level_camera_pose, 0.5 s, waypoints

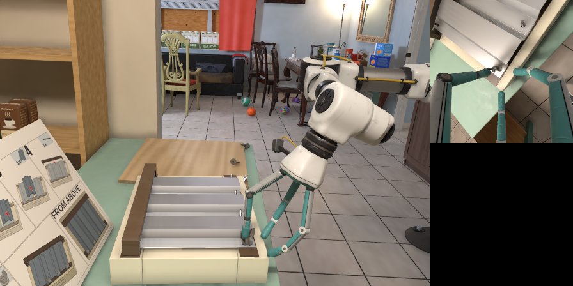R 105 402 608, -42 91 -4, 91 42 7, 53, tips 0 -31 199, 29 17 199, -29 17 199. Base. Camera 483, 1 32 95, 100 -4 0
R526600402458591496591542507053t500500500i500500500m500500500 B500500500

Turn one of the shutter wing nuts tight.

R524600404458591504590543491066t500481502i500499500
